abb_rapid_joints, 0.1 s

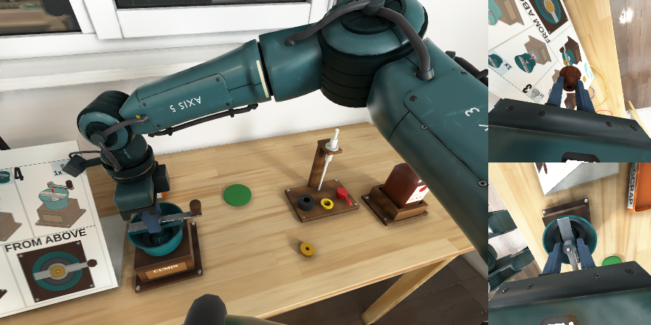R joints 109 -9 -110 81 -66 72 -14, 391 121 139, -1 0 -100, 99 12 -1, 29. L joints 118 91 -94 125 -91 110 -92, 327 432 251, 13 21 -97, -84 54 0, 23. Torso joints 384. Base. Head -8 41. Camera 113 -11 500, 75 -10 -66, -14 -99 0
T_ROB_R: MoveAbsJ [109.3,-9.0,-109.8,81.0,-65.9,71.7,-14.4], vmax, fine, tool0;
T_ROB_R: g_MoveTo 28.9;
T_ROB_L: MoveAbsJ [118.2,91.2,-93.6,125.0,-90.9,110.4,-91.7], vmax, fine, tool0;
T_ROB_L: g_MoveTo 23.0;
Set_torso [384.2];
Set_base [0.0,0.0,0.0];
Set_head [-7.9,41.0];

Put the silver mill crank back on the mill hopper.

T_ROB_R: g_MoveTo 36.0;
T_ROB_L: g_MoveTo 0.0;
Set_base [-0.1,-0.1,0.0];
